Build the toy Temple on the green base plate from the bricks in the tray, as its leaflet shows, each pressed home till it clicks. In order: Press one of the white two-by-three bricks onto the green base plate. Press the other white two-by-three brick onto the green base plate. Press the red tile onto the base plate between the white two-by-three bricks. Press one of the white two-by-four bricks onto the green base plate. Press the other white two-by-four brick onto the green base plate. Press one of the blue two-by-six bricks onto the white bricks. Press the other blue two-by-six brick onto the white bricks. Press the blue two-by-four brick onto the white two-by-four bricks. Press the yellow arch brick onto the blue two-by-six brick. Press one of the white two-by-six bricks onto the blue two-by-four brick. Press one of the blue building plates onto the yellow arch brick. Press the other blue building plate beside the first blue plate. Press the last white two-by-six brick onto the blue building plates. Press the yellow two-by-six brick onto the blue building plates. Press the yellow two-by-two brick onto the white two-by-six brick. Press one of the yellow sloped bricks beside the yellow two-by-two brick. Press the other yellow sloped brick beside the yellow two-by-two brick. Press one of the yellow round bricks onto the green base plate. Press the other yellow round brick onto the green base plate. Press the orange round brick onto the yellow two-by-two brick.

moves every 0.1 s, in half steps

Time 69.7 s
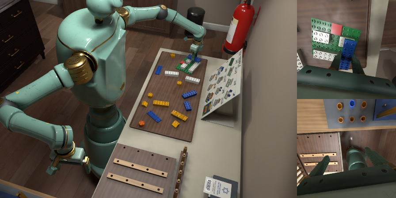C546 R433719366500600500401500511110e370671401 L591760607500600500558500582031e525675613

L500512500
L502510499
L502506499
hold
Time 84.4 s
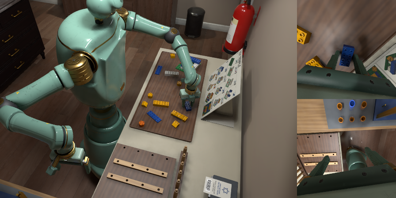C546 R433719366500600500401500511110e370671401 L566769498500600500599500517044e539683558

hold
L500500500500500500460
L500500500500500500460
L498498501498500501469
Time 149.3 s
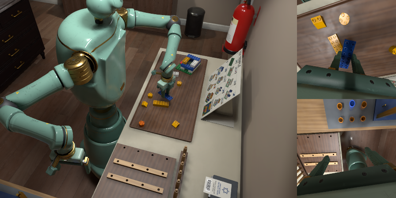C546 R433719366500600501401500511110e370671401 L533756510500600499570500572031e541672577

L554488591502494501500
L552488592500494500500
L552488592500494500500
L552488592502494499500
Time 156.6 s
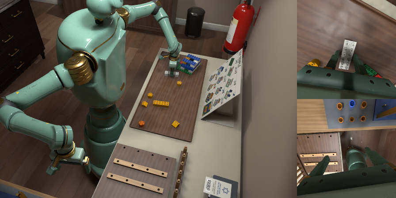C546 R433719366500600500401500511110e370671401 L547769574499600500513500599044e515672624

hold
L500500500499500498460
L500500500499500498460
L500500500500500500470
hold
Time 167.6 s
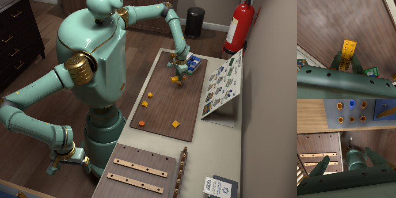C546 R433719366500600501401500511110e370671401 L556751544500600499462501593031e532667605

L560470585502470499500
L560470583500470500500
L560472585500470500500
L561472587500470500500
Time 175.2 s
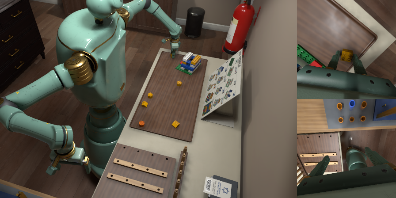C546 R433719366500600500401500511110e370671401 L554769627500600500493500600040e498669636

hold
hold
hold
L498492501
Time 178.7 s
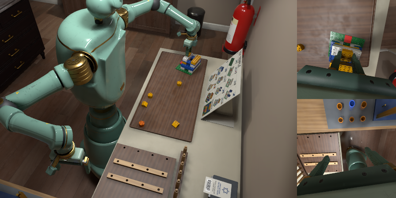C546 R433719366500600500401500511110e370671401 L577747601501600500556500583031e514666626

L500514500
hold
hold
L498508501
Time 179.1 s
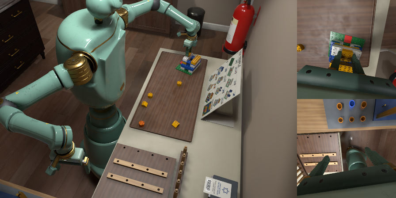C546 R433719366501600501401500511110e370671401 L577747601501600500556500583031e514666626

L498504501
L500502500
hold
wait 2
L500502500500500500513
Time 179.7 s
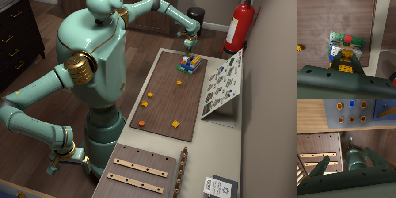C546 R433719366500600500401500511110e370671401 L577747601501600500556500583031e514666626

hold
hold
hold
L498490501
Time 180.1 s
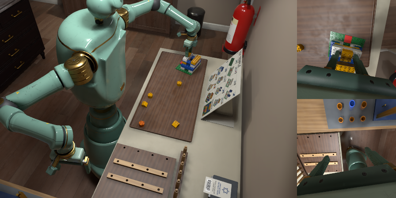C546 R433719366500600500401500511110e370671401 L577747601501600500556500583044e514666626

L498476501
L492462492
L480452472500498500500
L462462450500494500500
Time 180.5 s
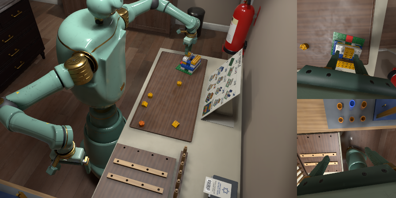C546 R433719366500600500401500511110e370671401 L576741600501600500556500583044e511664628

L445486428500492500500
L436506416501492502500
L433516412499492502500
L433520412498492501500
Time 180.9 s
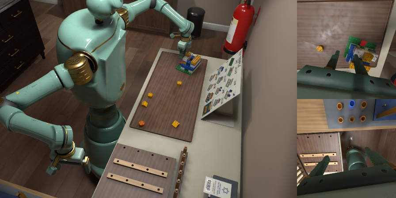C546 R433719366500600500401500511110e370671401 L562739581501600500551499586044e510664629

L433522412500492500500e524500481
L433524412500494500500e531500475
L433522412498494501500e535502470
L433522412499492502500e542508462
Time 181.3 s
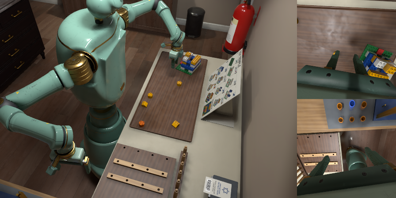C546 R433719366500600500401500511110e370671401 L547744562501600500546499589044e517664624

L433522414499492502500e545514453
L433522414498492501500e549514443
L433522412498492501500
L433522412498492501500
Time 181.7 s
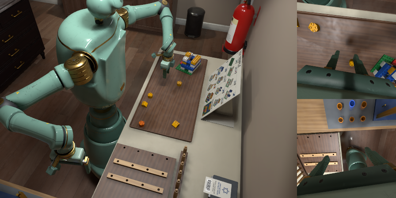C546 R433719366500600500401500511110e370671401 L534748546500600500541500591044e528668611

L435522414498492501500
L433522414500492500500
L433522414499494498500
L433522414498494499500
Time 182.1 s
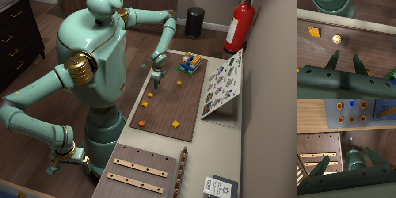C546 R433719366500600500401500511110e370671401 L518754524501600501535499594044e538673589

L435522412498492501500
L438522417498492501500
L443522426498494501500
L456522444498494501500
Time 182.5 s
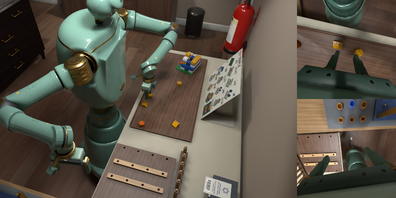C546 R433719366500600500401500511110e370671401 L504759506500600501530499595044e540680565

L474524466
L488520485498498501500
L497510495
hold
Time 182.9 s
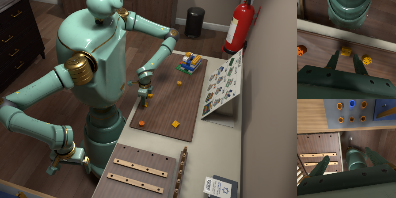C546 R433719366500600500401500511110e370671401 L500763501500600500528500596044e539684558

hold
hold
L500504500
L499510498
L499518496500498500500
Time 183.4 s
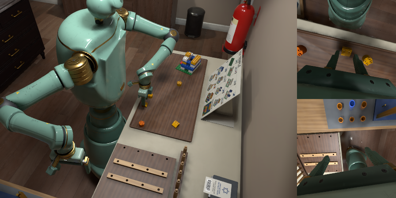C546 R433719366500600500401500511110e370671401 L500764501500600500528500596044e539685558

L499522498
L500520500
L500514500
hold
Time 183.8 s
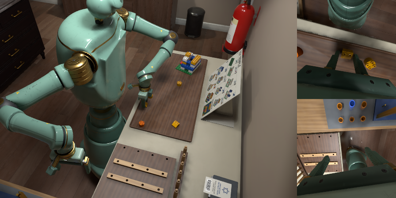C546 R433719366500600500401500511110e370671401 L500768501500600500527500596044e537688558

hold
L500500500500500500460
L500500500500500500460
L498500501500500500469
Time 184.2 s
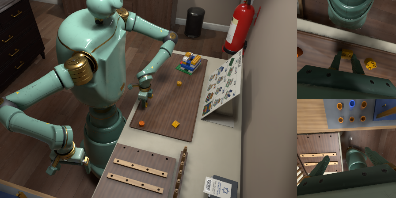C546 R433719366500600500401500511110e370671401 L500769501500600500527500596031e537689558

hold
L500496500
L500486500
L503472503500498500500
L513458517500490500500
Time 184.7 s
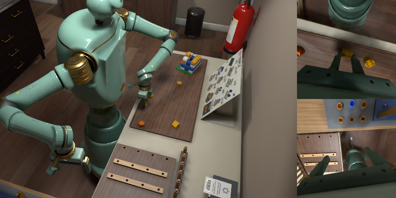C546 R433719366500600500401500511110e370671401 L500765501500600500526500597031e538686558

L526450534500482500500
L542458557500478500500
L553468575500476500500
L559474581500474500500
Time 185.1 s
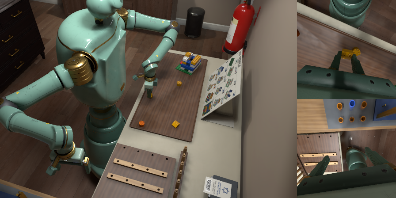C546 R433719366500600501401500511110e370671401 L507757510500600499513501599031e540677574

L562476583502474499500
L562478583502474501500
L562478583502474501500
L562478583502474499500
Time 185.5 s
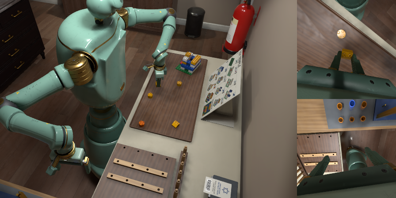C546 R433719366500600501401500511110e370671401 L523751530500600500491500600031e535670597

L559478581502474499500
L559478581500474500500
L562478583500474500500
L562480583502472499500
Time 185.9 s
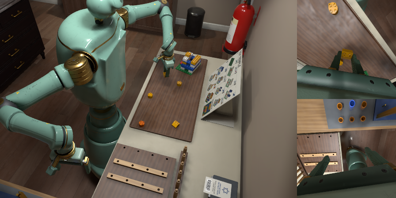C546 R433719366501600501401500511110e370671401 L536747548500600499471501596031e524666616

L561478581502474499500
L561478581502474499500
L561478581502474499500
L561478581500474500500
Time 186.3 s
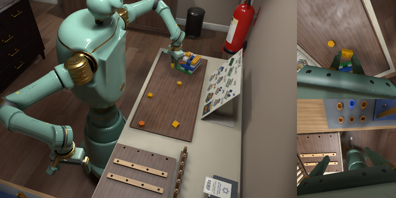C546 R433719366500600501401500511110e370671401 L550742566500600500452500588031e515664625

L561478581500474500500
L562480583502474499500
L562482583502474499500
L561484581500474500500
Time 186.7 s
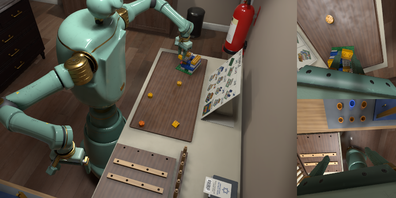C546 R433719366500600500401500511110e370671401 L562738582499600500438500578031e510663629

L559486581502474499500
L561490581501474498500
L561498579501474498500
L549516567502478499500
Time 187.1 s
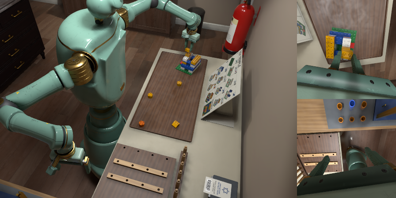C546 R433719366500600500401500511110e370671401 L576735600500600499423500564031e512663628

L538534548502484499500e523502479
L521538525501492498500e517506485
L506532507501498498500
L499520498
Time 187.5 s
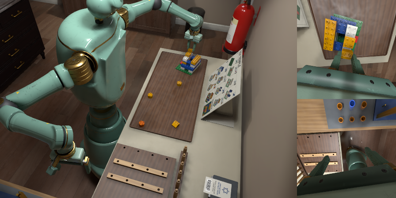C546 R433719366500600500401500511110e370671401 L582742609500600500417500556031e515665625

L499506498
hold
hold
L497502497500502500500
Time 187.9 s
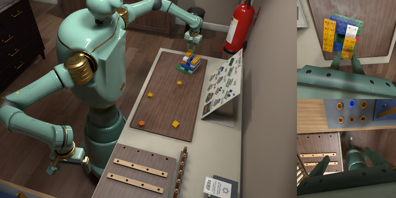C546 R433719366500600500401500511110e370671401 L582744609500600500417500556031e516665625

L497506495
L497506495500502500500
L497506497
hold
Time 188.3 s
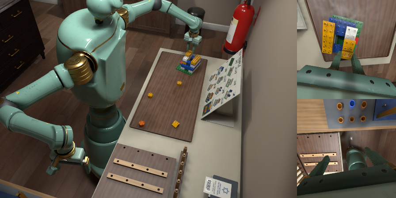C546 R433719366500600500401500511110e370671401 L582745608500600500418500557031e515665625

L500504500
L500504500
L500504500
hold
L498504501
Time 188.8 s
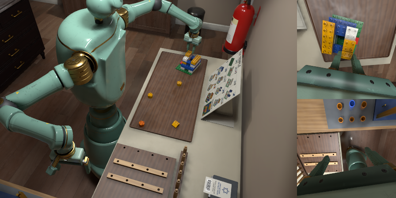C546 R433719366500600500401500511110e370671401 L582746608500600500418500557031e516666624

L498510501
L498514501
L500516500
L500514500
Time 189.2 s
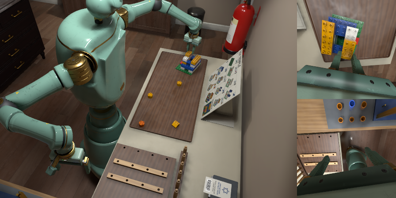C546 R433719366501600501401500511110e370671401 L582747607500600500418500557031e516666624

hold
hold
L498508501
L498502501
hold
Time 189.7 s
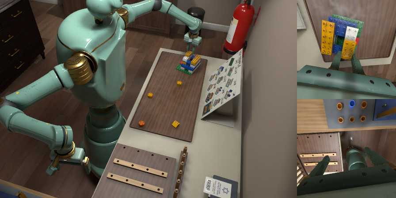C546 R433719366500600500401500511110e370671401 L582747607500600500418500557031e516666624

hold
L500500500500500500513
hold
L500500500
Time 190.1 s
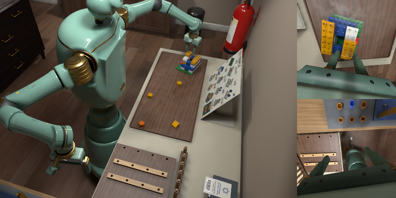C546 R433719366500600500401500511110e370671401 L582747608500600500418500557044e516666624

hold
L498496501
L500484500
L499470496
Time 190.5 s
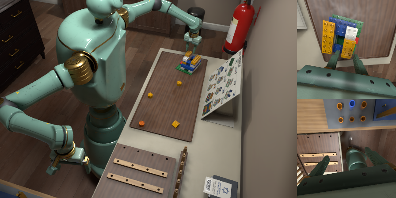C546 R433719366500600500401500511110e370671401 L582745607500600500418500557044e515666625

L494458477500502500500
L488452454
L482470424500502500500
L476492403501504502500
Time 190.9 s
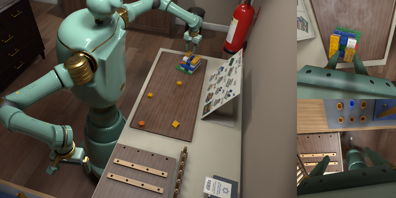C546 R433719366500600500401500511110e370671401 L579737598501600500419500558044e515663625

L474504395501504502500e527492476
L473510393498504501500e531494471
L473514393498504501500e531498469
L471516394500504500500e535500462
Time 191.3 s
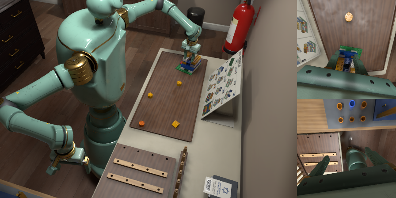C546 R433719366500600500401500511110e370671401 L572740571500600501421500561044e521662619

L474516395500504500500e541500452
L474516395498504501500
L474518395498504501500
L474518395498504501500
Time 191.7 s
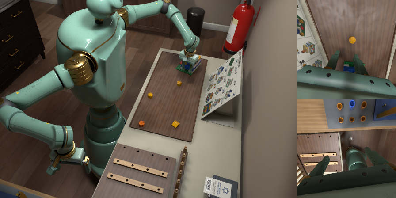C546 R433719366500600500401500511110e370671401 L567744548500600501423499563044e530662608

L473518393498504499500
L474516395499504498500
L472516396500504500500
L474516395498504501500
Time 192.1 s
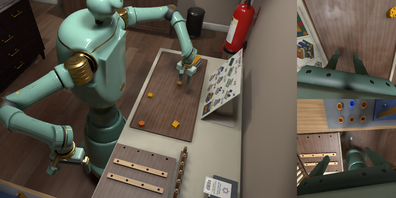C546 R433719366500600500401500511110e370671401 L561747528500600501424499565044e538664591

L474518395498504499500
L472518396499504498500
L474516395500504500500
L474516395498504501500
